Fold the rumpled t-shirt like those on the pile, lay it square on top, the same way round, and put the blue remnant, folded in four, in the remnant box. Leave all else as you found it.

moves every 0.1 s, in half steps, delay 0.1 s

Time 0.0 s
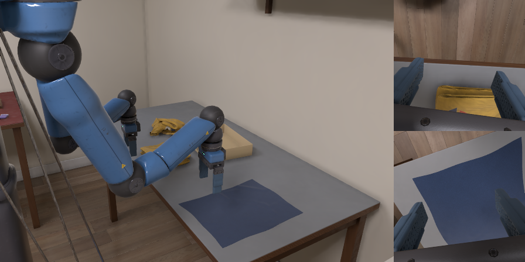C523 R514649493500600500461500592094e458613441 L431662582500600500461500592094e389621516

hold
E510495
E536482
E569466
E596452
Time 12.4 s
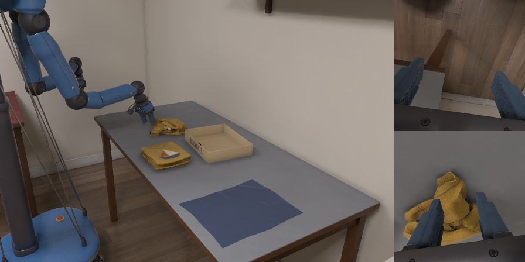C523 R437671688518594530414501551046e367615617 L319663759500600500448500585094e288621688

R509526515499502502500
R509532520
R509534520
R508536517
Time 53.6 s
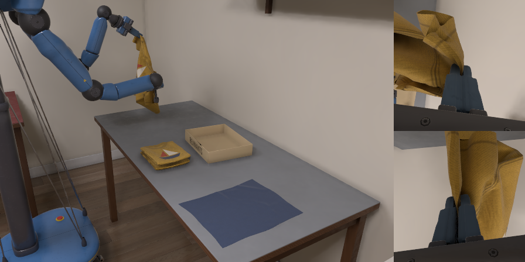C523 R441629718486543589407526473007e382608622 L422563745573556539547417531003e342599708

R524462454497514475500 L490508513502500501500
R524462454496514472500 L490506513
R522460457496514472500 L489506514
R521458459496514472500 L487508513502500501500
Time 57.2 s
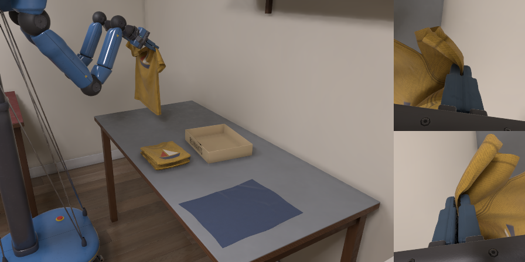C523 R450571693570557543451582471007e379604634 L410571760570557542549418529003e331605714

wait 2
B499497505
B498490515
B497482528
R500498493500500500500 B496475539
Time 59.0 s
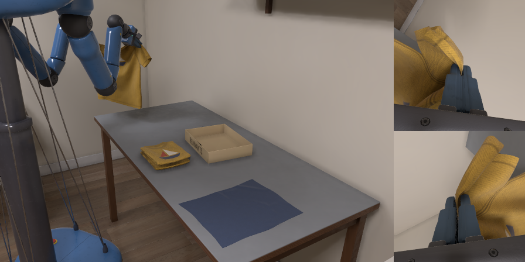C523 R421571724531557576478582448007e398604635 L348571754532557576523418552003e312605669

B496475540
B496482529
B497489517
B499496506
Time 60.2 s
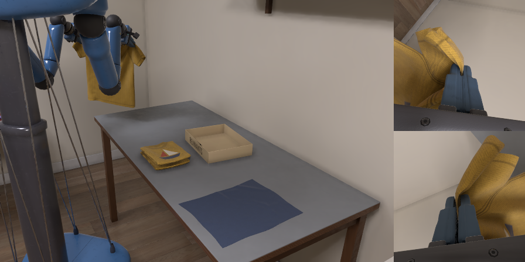C523 R413571728522557579484582445007e401604637 L338571750523557579516418555003e312605662

hold
hold
hold
R501502498 L501502498
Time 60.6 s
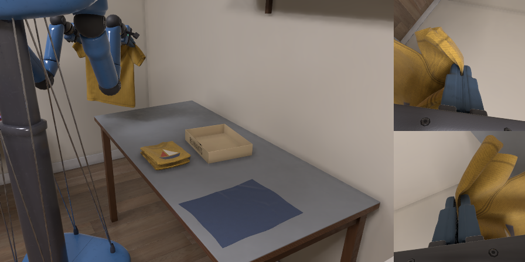C523 R413571728522557579484582445007e401604637 L337571750523557579516418555003e312605662

R499514498e500516500 L499514498e500516500
R500532500e500534500 L500532500e501534502
R500544500e500544500 L500544500e500544500
R501544502e499544498 L501544502e499544498
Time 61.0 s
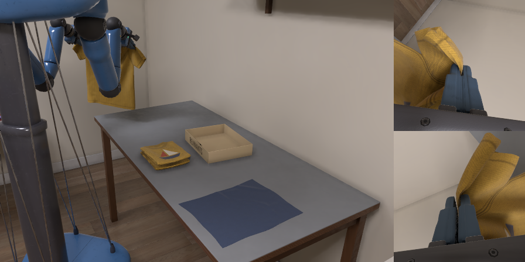C523 R413577728522557579484582445007e401611636 L337577750523557579516418555003e312611662

R500538500e501540502 L500538500e501540502
R499524498e499528504 L499524498e501528504
R499508498
hold
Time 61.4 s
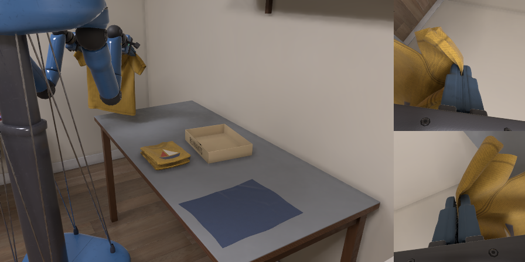C523 R413584728522557579484582445007e401617637 L337584750523557579516418555003e312617662

L499500498
hold
hold
hold
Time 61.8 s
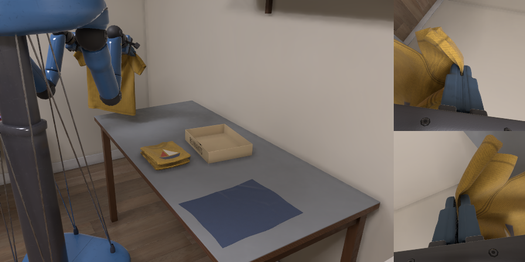C523 R413584728522557579484582445007e401617637 L337584750523557579516418555003e312617662

hold
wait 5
R505500517502496499500 L499500502502496499500
R508502535502490499500 L497502505502492499500
R508502545504488499500 L499504504502490499500
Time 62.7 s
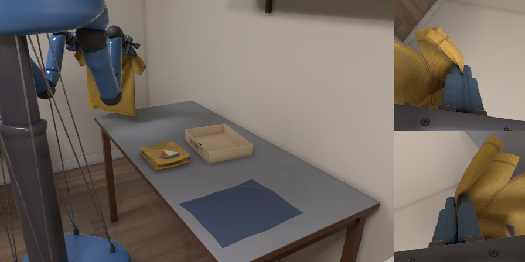C523 R414584731521556580485583445007e402616638 L337584750521557580515417555003e312618661

R509502549504486499500 L501504504502490499500
R508504552504486499500 L502504506502490501500
R509502556506486498500 L499504504504490501500
R508502558506484498500 L501504502504488499500
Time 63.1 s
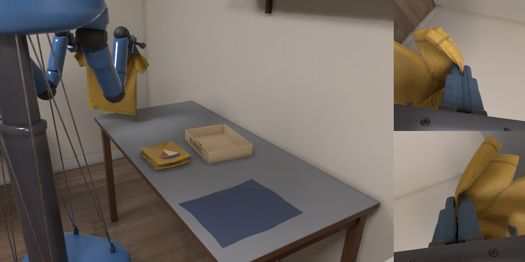C523 R416585742513554583492584446007e405613641 L337585751515555582511417554003e314618660

R506504561506482498500 L501502504504488499500
R505504565506482498500 L503502503502488499500
R504504567506484498500 L507504502502486499500
R502504568506484498500 L507504504504486499500
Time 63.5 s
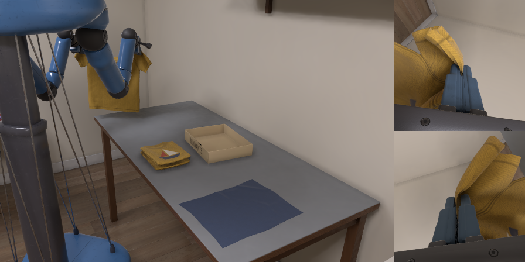C523 R417586756502551586500586449007e409608647 L338586752507553584506415553003e316619658

R502502566506482498500 L509506504504486501500
R500502566506482498500 L509504502504486501500
R498502567506482498500 L511504501504488499500
R497502563504484499500 L511504503502488499500
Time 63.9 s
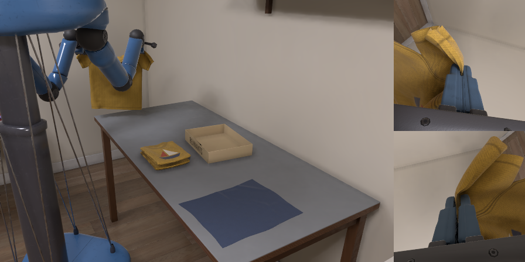C523 R418587772491548587507588453007e412600654 L340587753498551586500414551003e319619657

R496502561504484499500 L512504505502488499500
R496504559506484498500 L514504506504488499500
R495504555506484498500 L514504506504488499500
R493502552506486498500 L514502505502490499500
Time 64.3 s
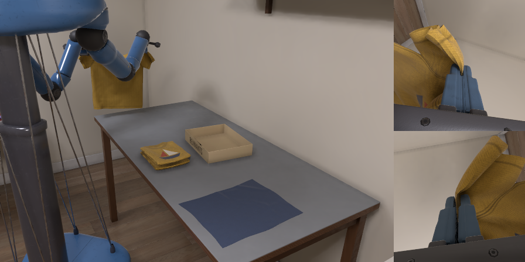C523 R417589786481545587513589457007e415588662 L343588754490549587495413549003e322618656

R492500548504486499500 L514502505502490501500
R493502543504488499500 L512502507504490501500
R494500537504490499500 L512502505504492499500
R495500520 L505500503
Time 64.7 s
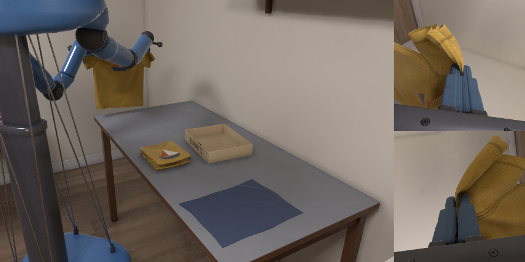C523 R416589796472543586518590461007e417573668 L346589756484547587492412546003e325617656

hold
hold
hold
hold
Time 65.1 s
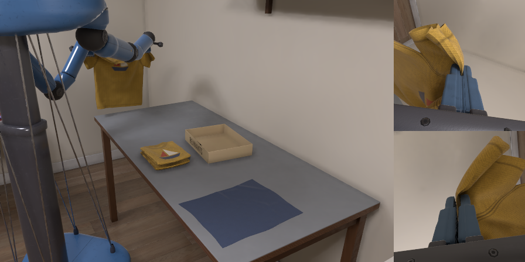C523 R415589798471542586519591462007e417571669 L346589756483547587491412546003e325617657

hold
hold
hold
hold
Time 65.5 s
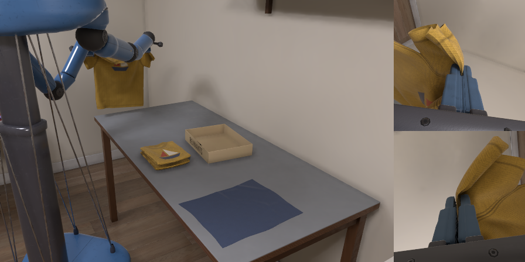C523 R415589798471542586519591462007e417571669 L346589756483547587491412546003e325617657

hold
hold
hold
hold
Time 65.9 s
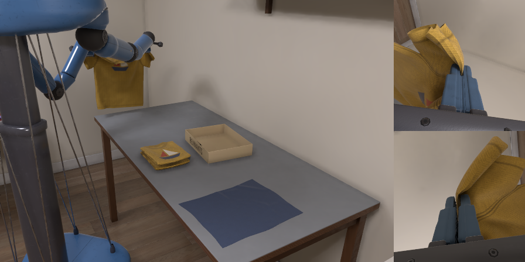C523 R415589798471542586519591462007e417571669 L346589756483547587491412546003e325617657

hold
hold
hold
hold
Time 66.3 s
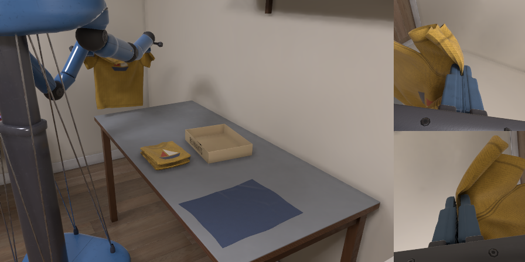C523 R415589798471542586519591462007e417571669 L346589756483547587491412546003e325617657

hold
hold
hold
hold
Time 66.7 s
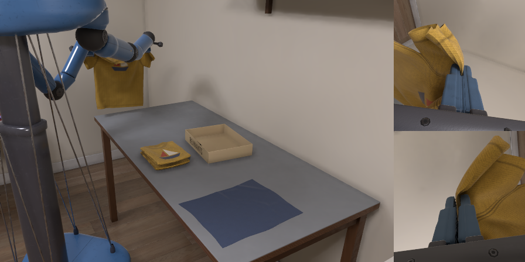C523 R415589798471542586519591462007e417571669 L346589756483547587491412546003e325617657

hold
hold
hold
R506514490498498499500 L507516488498500499500
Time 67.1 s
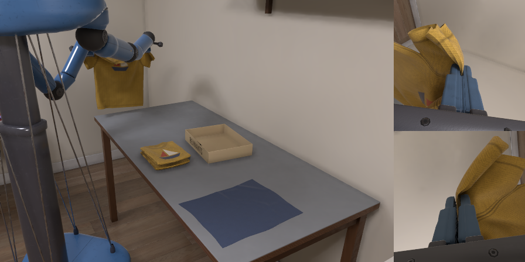C523 R415589798471542586519591462007e417571669 L346589756483547587491412546003e325617657

R513530480 L513532478496500499500
R518538474496498499500 L516536475
R517538472496498499500 L517538472496500499500
R517540470496498499500 L517540470
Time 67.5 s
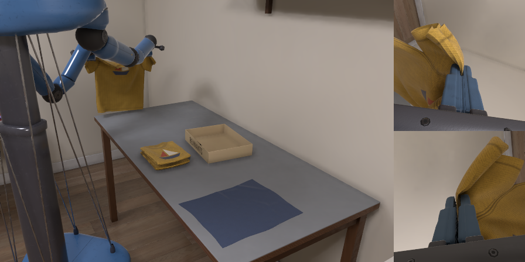C523 R419597793470545584520589459007e419579666 L350597751483549585491413549003e324620651

R515544471493496498500 L517542470496498499500
R517544470493496498500 L517544470493498498500
R519546470494498500500 L519546470493500498500
R520548467494498500500 L518548468496500499500
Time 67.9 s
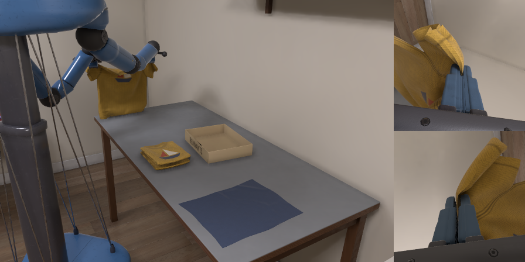C523 R422607786469550581522587455007e421586661 L354607744483553583489415552003e323623645

R520548467493498498500 L520548466496500499500
R521550465493496498500 L521550465494500500500
R521550465493496498500 L521552465493500498500
R520552466493498498500 L521554463493500498500
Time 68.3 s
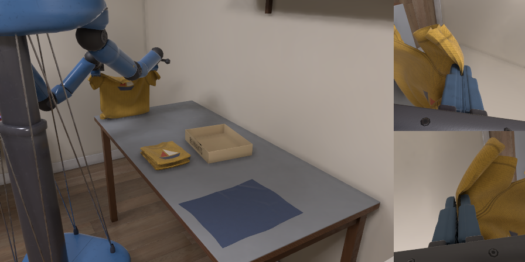C523 R427619779468554578524584451007e423593657 L358619737484557581489418555003e321626639

R521552465493498498500 L521552465494500500500
R521554465491496498500 L521554463494500500500
R521554465492496500500 L521554463493500498500
R523554465493498498500 L523554463493500498500
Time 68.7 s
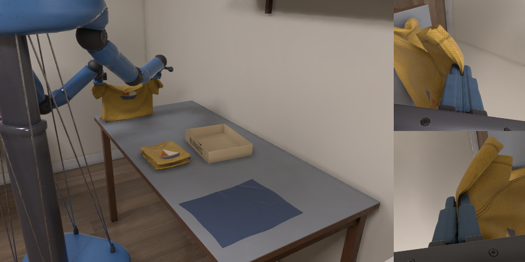C523 R432631771467559574526581447007e425598652 L363631729484560578488420559003e319628633

R521556463493498498500 L523554463493500498500
R521552463493496498500 L523554463493500498500
R522550461491496498500 L523550463
R524546460 L522546461496502499500
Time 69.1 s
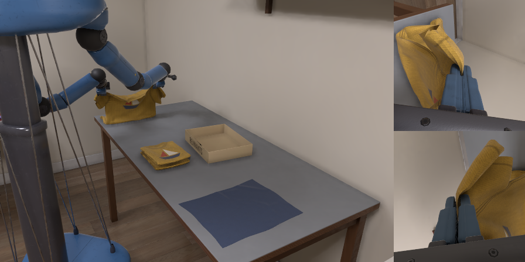C523 R437643762466564569529577443007e427602648 L368643720485564576487423562003e317629629

R526544458 L526542458
R526540458 L527540455
R528536457 L525538456
R528536457 L526534458
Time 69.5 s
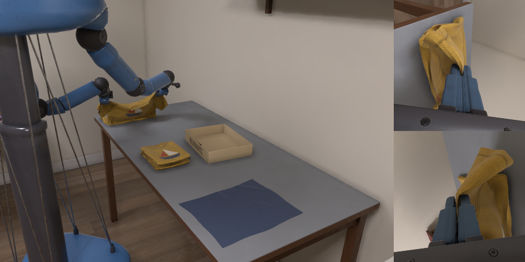C523 R443652753466564569529577443007e428608641 L374652711486565575487424563003e316630625

R526534458 L526534458
R522532461 L524532460
R523532463 L523530463
R523530463 L521530463
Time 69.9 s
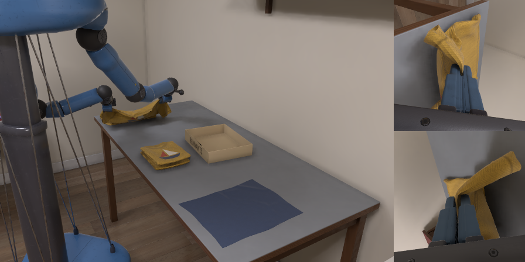C523 R448660744466564569529577443007e429613634 L380660702485564575487424563003e317630623

R521528465 L521528463
R520526466 L520528466
R518524468 L519524470
R512514482 L512514482
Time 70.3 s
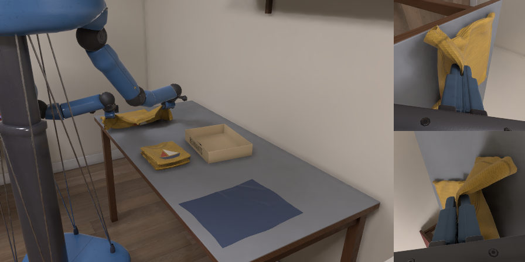C523 R453666736466564569529577443007e430615630 L384666694485564575487424563003e318630621

hold
L500500500
R498500501
hold
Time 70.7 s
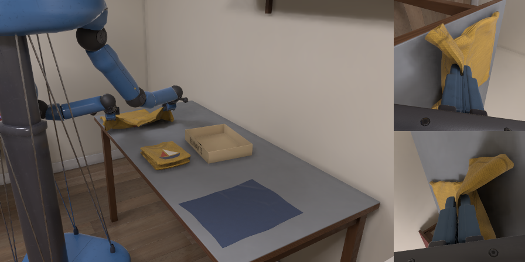C523 R453667736466564569529577443007e430616629 L385666694486565575487424563003e318630621

hold
hold
hold
B498498500
